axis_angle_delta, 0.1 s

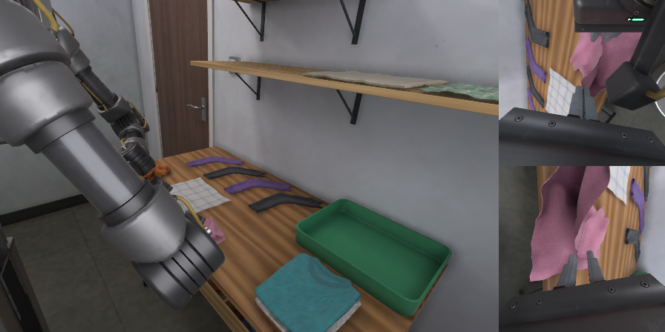R 410 -23 24, 61 37 -70, 60 37 71, 20. L 349 69 94, 66 14 -74, -72 -16 -68, 2. Base. Camera 183 -663 585, 47 78 -41, 87 -49 5

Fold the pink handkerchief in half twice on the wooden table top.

right position: 1.0 -0.3 -0.5; rotation: -0.91 0.40 -0.01 0.4; gripper: 2.1
left position: 0.6 -0.1 -0.1; rotation: -0.02 0.99 -0.10 0.1; gripper: 0.0
base: 0.0 0.0 0.0
